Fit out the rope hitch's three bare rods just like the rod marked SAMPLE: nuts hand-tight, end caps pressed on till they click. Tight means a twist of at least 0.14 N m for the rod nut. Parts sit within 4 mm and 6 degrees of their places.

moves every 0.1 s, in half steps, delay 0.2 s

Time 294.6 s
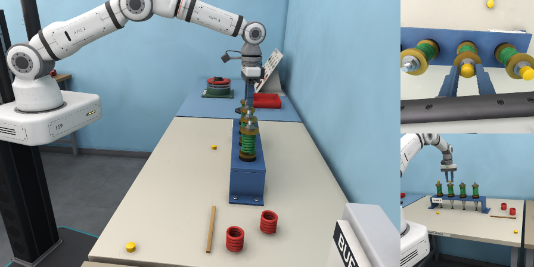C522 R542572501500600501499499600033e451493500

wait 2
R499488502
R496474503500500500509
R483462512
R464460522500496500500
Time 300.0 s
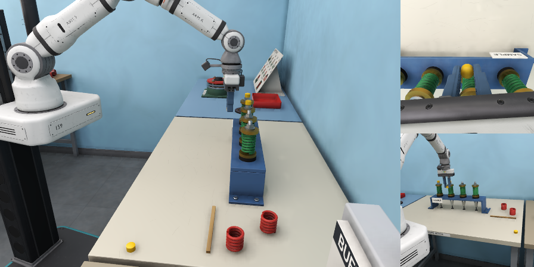C522 R527576499501600500505500600020e442478499

R543466414500506500500
R535498430500504500500
R526522453
R512530477
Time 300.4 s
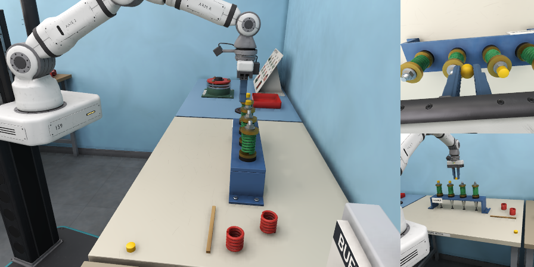C522 R535564482499600500513500599020e446484491

R504526493
R500518500
R499512502
R500506500
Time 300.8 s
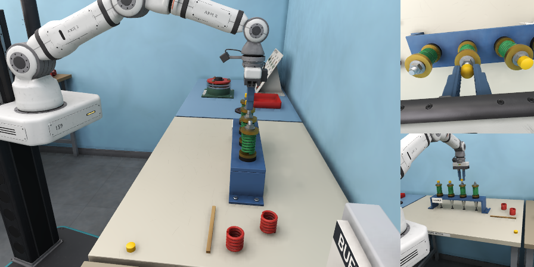C522 R539569476499600500513500599020e449491488

hold
hold
hold
R499502502
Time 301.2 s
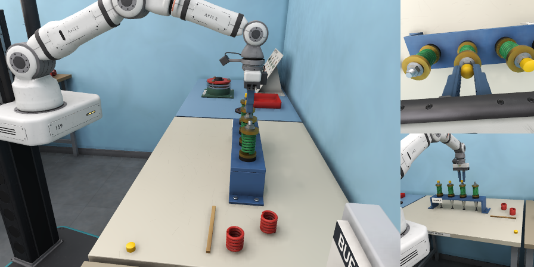C522 R539571476500600500513500599020e449491488

R499506502
R500508500
R498510499
R498510499
R498514499
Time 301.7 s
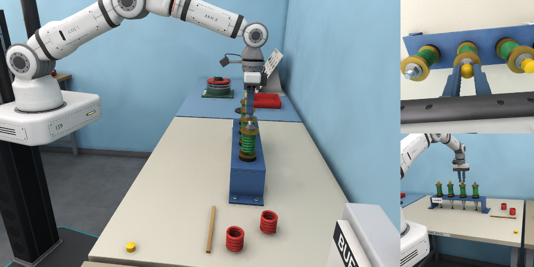C522 R539572476500600500513500599020e449491488

R498516499
R500518500
hold
hold
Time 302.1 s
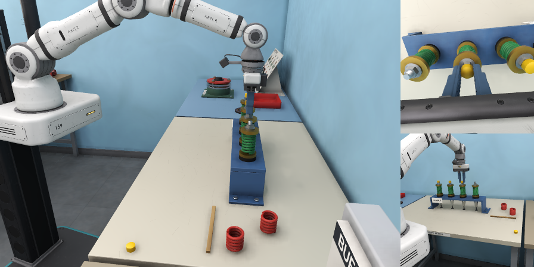C522 R539572476500600500513500599020e449491488

R497512501
R497506501
R497502501
R497496501
hold
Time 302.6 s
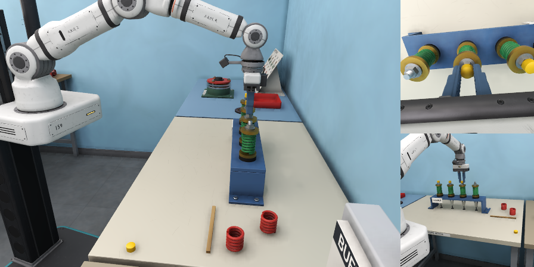C522 R539572476500600500513500599020e449491488

hold
R497496501500500500515
R497496501500500500513
hold
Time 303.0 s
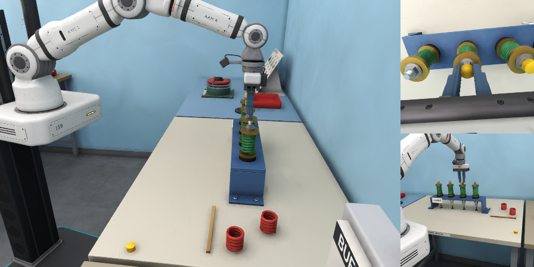C522 R539572476500600500513500599020e449491488

hold
hold
hold
hold
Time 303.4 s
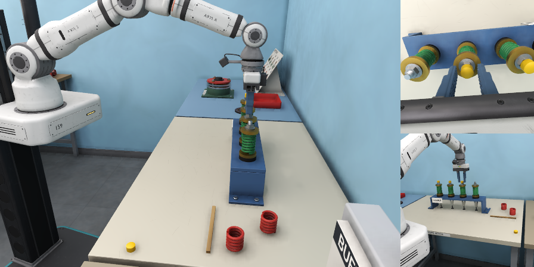C522 R539572476500600500513500599033e449491488

R500486500
R498474495500502500509
R490462475500510500500
R478462451500518500500
R462478423500528500500
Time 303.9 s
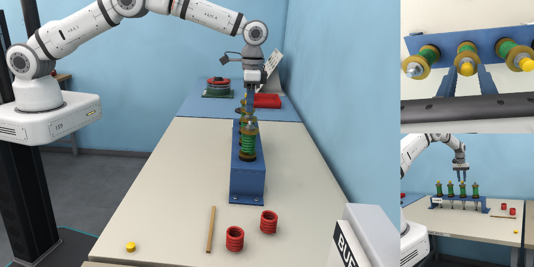C522 R539569476500600500514500599033e449490488

R451500406500536500500
R441514399499540502500
R436516401499540502500
R429516404500542500500
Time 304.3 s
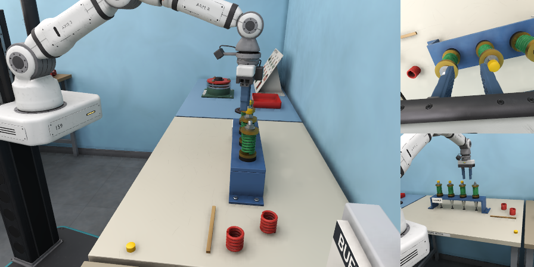C522 R532565462500600500531500595042e444484481

R426516407500542500500
R425520409500542500500
R426528411500540500500
R427534414498542499500
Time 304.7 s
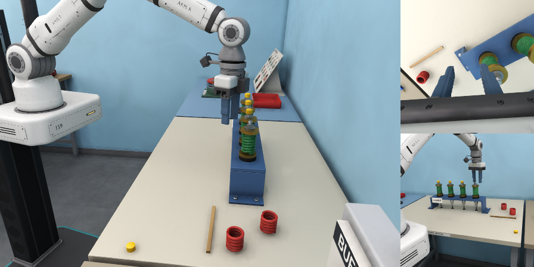C522 R518569442500600500558500582042e437477472

R425538418499542502500
R424542419499542502500
R426548420500542500500
R428554421500542500500
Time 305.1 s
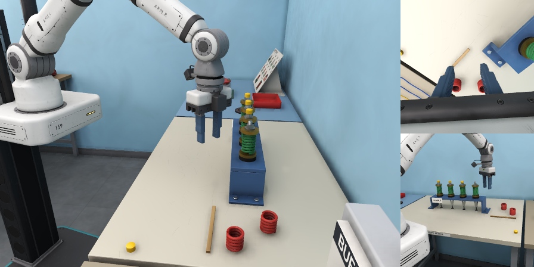C522 R503575424500600500579500561042e430474463

R428558424500540500500
R429562427497540501500
R428564428497540501500
R428564433500540500500
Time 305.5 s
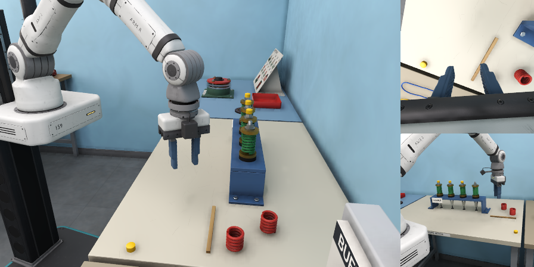C522 R488586408500600501594500535042e425476453

R428566435500538500500
R423566439500538500500
R422568445500538500500
R437572457498532499500
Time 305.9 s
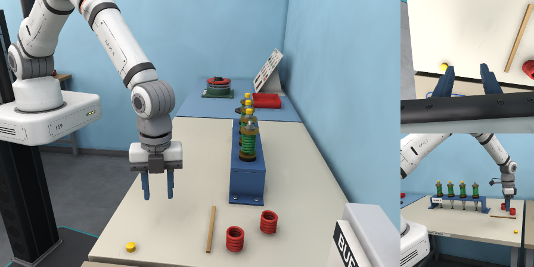C522 R474600394500600501600500508042e422481442

R456576471497522501500
R479562487
R493540496
R498518499500500500500
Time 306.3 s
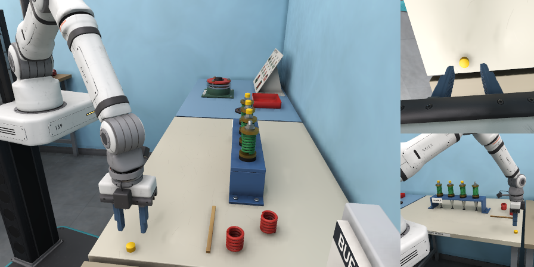C522 R461614385500600500599500485042e419489433

hold
hold
hold
hold
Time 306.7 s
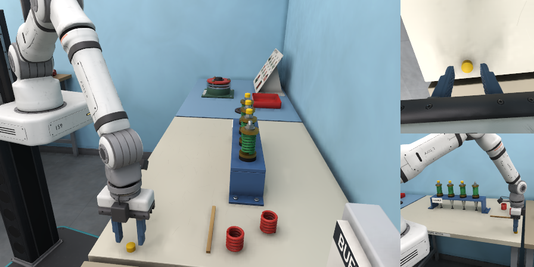C522 R460620384500600500599500484042e419492431

hold
R500510500
R498520499500500500488
R499526497
R499522497
R498514499
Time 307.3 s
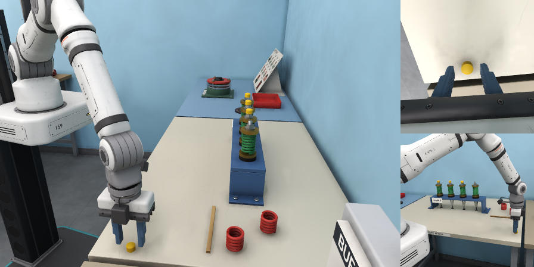C522 R460622384500600500599500484042e420494431

hold
hold
R500498500500500500470
hold
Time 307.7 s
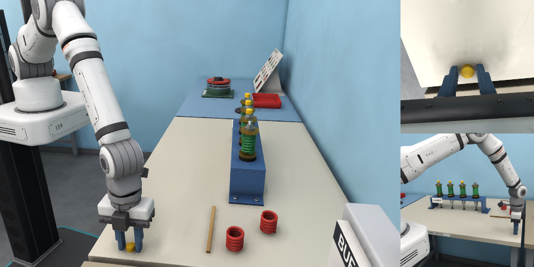C522 R460625384500600500599500484030e420496430

hold
R500500500
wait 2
R500488500
R503472504
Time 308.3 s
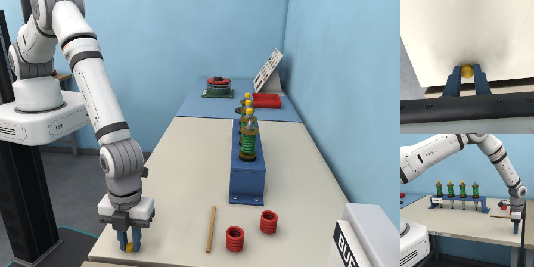C522 R460625384500600500599501484020e420496430

R513450511498492499500
R524434523500484500500
R546430541500470500500
R563434556500460500500
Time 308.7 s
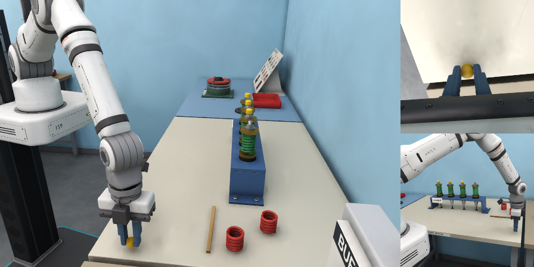C522 R461620385500600500599500486020e420492432

R572440565502454501500
R574440566502452501500
R574440566500452500500
R574440566500452500500
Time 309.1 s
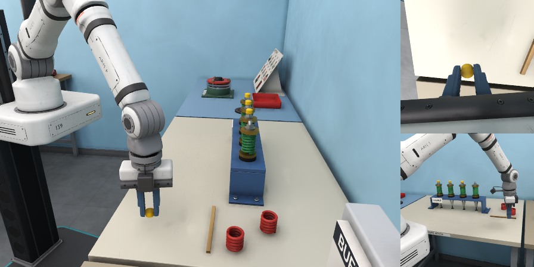C522 R472606395500600500599500512020e423484441

R574440566500452500500
R575442564502454501500
R575440564500454500500
R574442566500452500500
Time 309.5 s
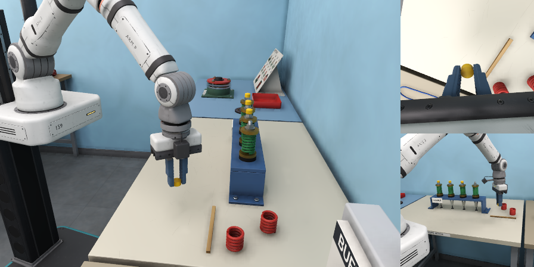C522 R487594409500600499590501544020e427479452

R574440566500452500500
R574440566502452501500
R574442566502452501500
R574442566501454498500
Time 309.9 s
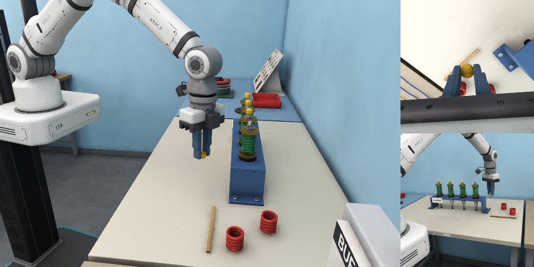C522 R503582422499600499570501572020e432477461

R577444565501456498500
R577446565500458500500
R580458569500468500500
R577474570500480500500
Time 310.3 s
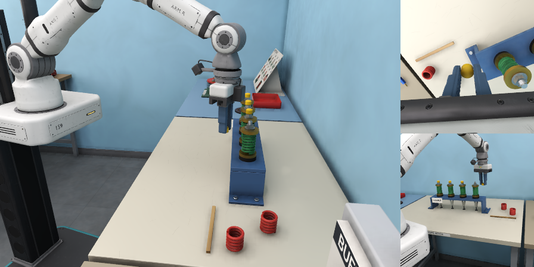C522 R518570436500600499543501590020e437479469

R562500555500490500500
R542522537
R521530517
R508526506
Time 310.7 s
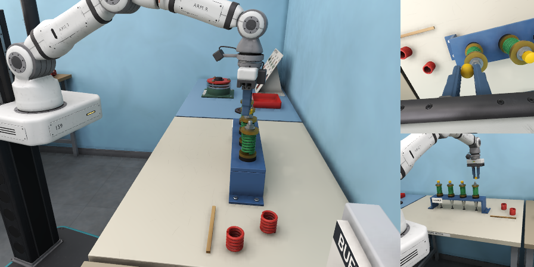C522 R533564449499600499527501596020e445489475

R500518500
R498512499
R498506499
hold
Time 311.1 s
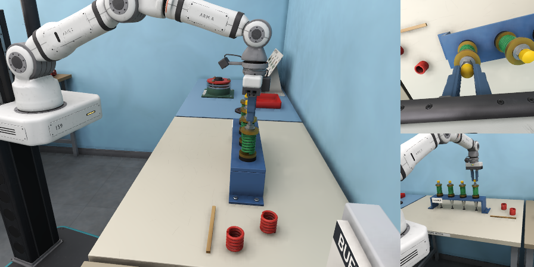C522 R536570451499600499527501596020e448494476

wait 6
R498500499
R498504499
R498508499
R498510499
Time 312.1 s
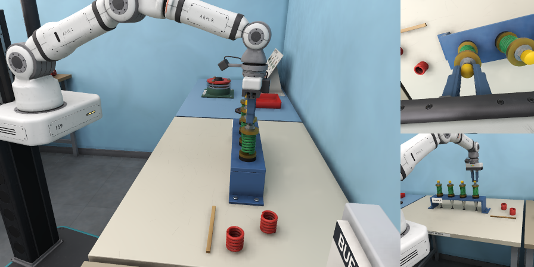C522 R536571451500600499527501596020e448493476

R497512501
R497510501
R497514501
R497516501
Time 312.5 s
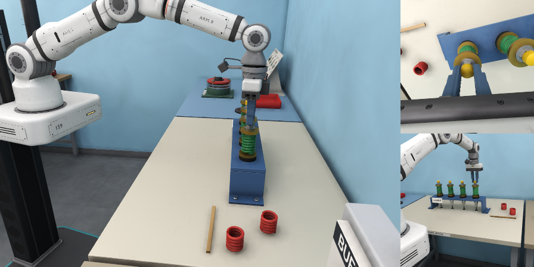C522 R536572451500600499527501596020e448494476

hold
hold
R497510501
R497504501
R497500501
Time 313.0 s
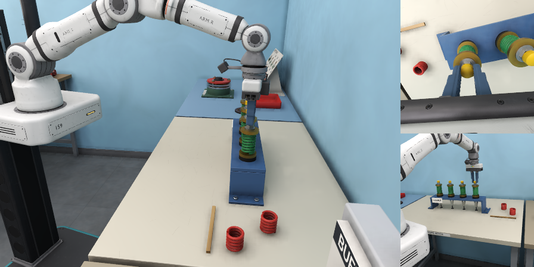C522 R536572451500600499527501596020e448494476

R497494501
hold
hold
R497494501500500500514
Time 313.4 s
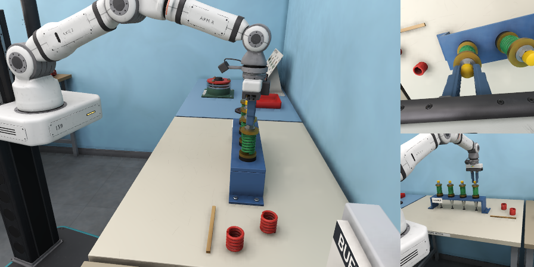C522 R536572451500600499527501596020e448494476

R497494501500500500513
hold
hold
hold
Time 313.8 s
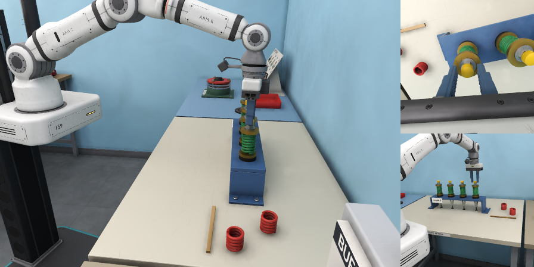C522 R535571451500600500527500596033e448494476

hold
R498486499
R498472499500500500540
R487448503500500500540
R469434509500500500540
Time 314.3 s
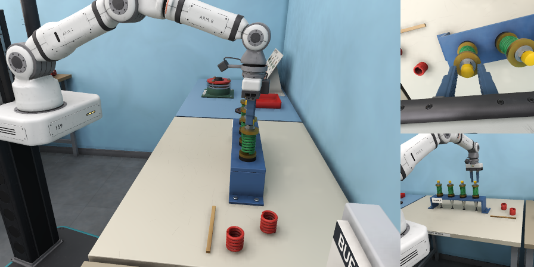C522 R535571451500600500527501596033e448493476

R440440517500500500540
R417458523500500500536
R401472529
R394476529
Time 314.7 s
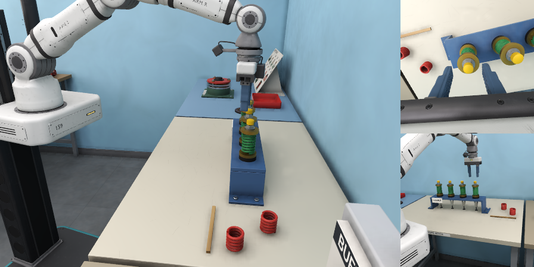C522 R529560453500600500527501596053e442482477

R399478528
R410480524
R436486517
R459492511
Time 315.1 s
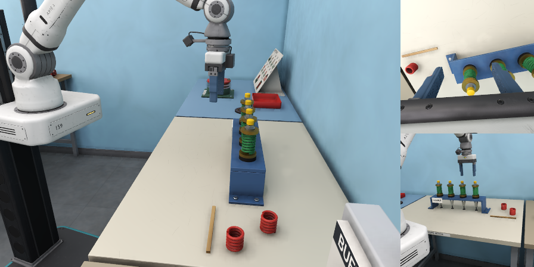C522 R509555459500600499527501596080e426462482

R482498504
R495500502
hold
hold
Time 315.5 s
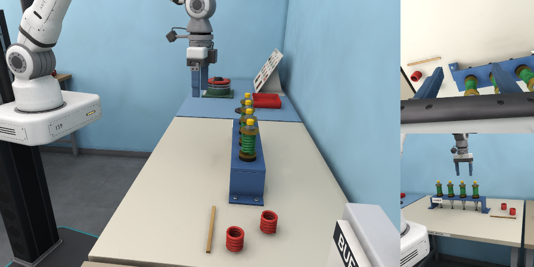C522 R499553461500600499527501596080e418455484

hold
hold
hold
hold
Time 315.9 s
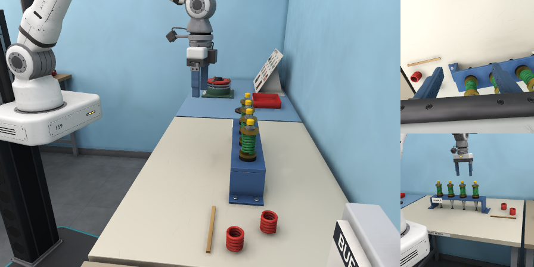C522 R499553461500600500527501596080e418455484

hold
hold
hold
hold
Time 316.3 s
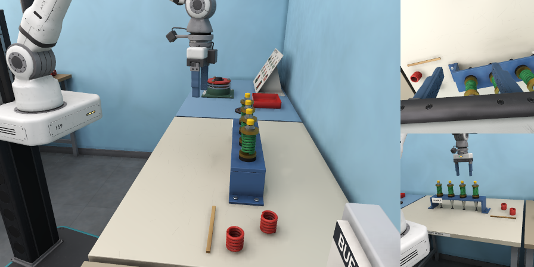C522 R499553461500600500527501596080e418455484

done
